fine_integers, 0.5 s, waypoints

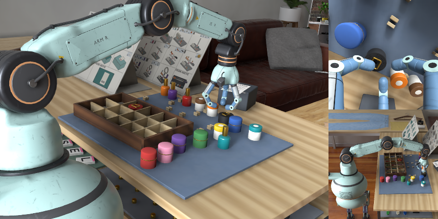R 21 -702 60, 1 -1 -100, 100 5 1, 33, tips 0 -25 132, 22 12 133, -21 12 133. Base. Camera -789 271 518, 70 -62 -36, -64 -76 6
2143,-70249,5984,21585,22650,-81,3313,0,-2484,13227,2155,1205,13252,-2084,1223,13279,0,0,0

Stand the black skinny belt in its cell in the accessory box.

1123,-71394,5042,20591,23450,-53,3292,0,-2479,13227,2162,1217,13246,-2086,1238,13271,5,-14,-1
